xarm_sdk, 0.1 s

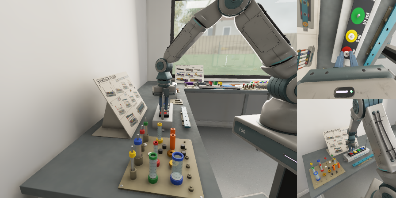R 474 -280 89, 0 0 -100, -100 -2 0, 17. Camera 679 421 338, -17 -95 -26, -98 18 -1
arm.set_servo_cartesian([473.9, -280.5, 89.1, 179.7, 0.1, -88.7])
arm.set_gripper_position(135)

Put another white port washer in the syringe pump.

arm.set_servo_cartesian([473.9, -280.5, 80.0, 179.7, 0.1, -88.6])
arm.set_gripper_position(0)
